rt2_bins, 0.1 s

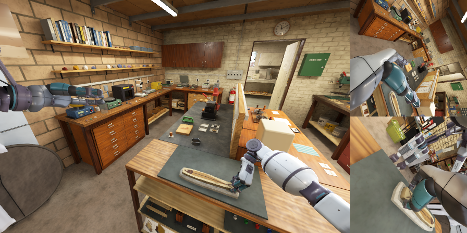R 671 -253 55, 13 44 -89, -96 30 1, 23, tips 21 28 153, 22 86 155, 9 56 78. L 532 336 591, 55 -82 -14, -75 -57 35, 119, tips 21 14 152, 30 -130 154, 6 -130 154. Camera 126 11 700, 91 11 -39, 12 -99 0

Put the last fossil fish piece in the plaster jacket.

0 128 128 131 128 128 128 205 128 128 128 128 129 128 128 128 128 128 128 128 128 128 128 0 128 128 128 128 128 128 128 128 128
